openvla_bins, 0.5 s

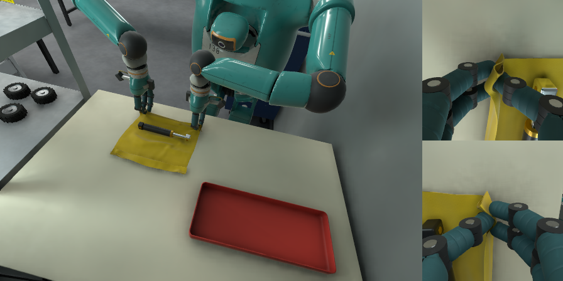R -241 -116 736, -11 63 77, 23 -74 63, 0, tips 0 -8 146, 12 5 147, -12 4 147. L -51 -56 717, -12 64 76, -23 73 -64, 0, tips 0 7 146, 12 -4 147, -12 -5 147. Base. Camera 552, 11 -63 -77

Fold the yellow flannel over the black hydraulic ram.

126 133 110 128 128 128 0 128 128 128 128 128 128 128 128 128 126 133 115 128 128 128 0 128 128 128 128 128 128 128 128 128 128 128 128
